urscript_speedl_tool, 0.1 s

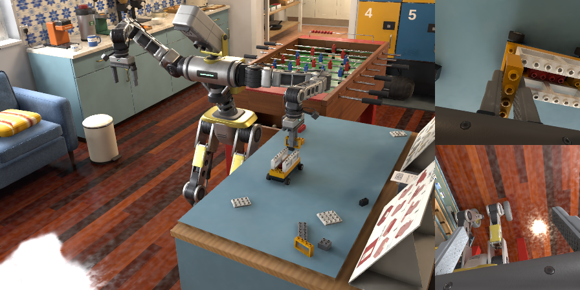R -454 601 1887, 0 100 0, -85 0 53, 110. L 267 798 1571, 0 100 0, -54 0 -84, 15. Base. Camera 1743, -2 45 89, 100 5 0

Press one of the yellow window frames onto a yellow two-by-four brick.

speedl(in_tool([0.000, 0.000, 0.000, 0.00, 0.00, 0.00]), a=5) # right
rq_move(0) # right
speedl(in_tool([-0.006, -0.005, 0.104, 0.00, 0.00, 0.00]), a=5) # left
rq_move(255) # left
set_base([0.000, 0.000, 0.00])
